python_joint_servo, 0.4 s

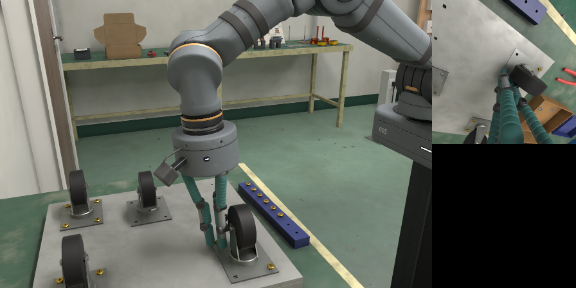R joints -43 42 49 76 -17 70 85, 601 124 833, -9 3 -100, -97 25 9, 11. Torso joints 694. Base. Camera 754 651 1215, -26 -90 -36, -96 29 -2
arm.servo_j([-0.751, 0.733, 0.860, 1.321, -0.301, 1.229, 1.478])
arm.gripper.move(0.011)
torso.move(0.694)
base.move(0.000, 0.000, 0.000)

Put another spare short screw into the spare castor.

arm.servo_j([-0.754, 0.736, 0.869, 1.323, -0.297, 1.216, 1.482])
arm.gripper.move(0.000)
